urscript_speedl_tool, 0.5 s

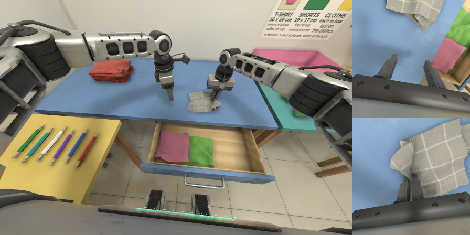R 197 422 455, -4 100 -1, -100 -4 9, 6. L -24 355 418, 14 99 1, 8 0 -100, 60. Base. Head 5 52. Camera 1227, 0 79 62, 100 0 0

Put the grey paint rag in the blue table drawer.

speedl(in_tool([-0.001, -0.036, -0.006, 0.01, 0.00, 0.04]), a=5) # right
rq_move(247) # right
speedl(in_tool([0.000, 0.000, 0.000, 0.00, 0.00, 0.00]), a=5) # left
rq_move(117) # left
set_base([0.000, 0.000, 0.000])
set_head([0.00, 0.00])
